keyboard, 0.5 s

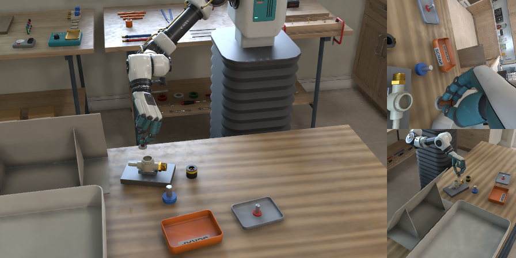R -155 781 1163, -35 88 -32, 68 -1 -74, 4, tips 15 38 124, 24 57 125, 6 57 125, -10 42 56, -22 42 51. Base. Camera 945, 0 54 84, 100 0 0

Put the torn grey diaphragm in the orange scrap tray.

> r1 w1 x4 thumb 0 2 0 ring 1 2 -2 B 8 -4 6.8
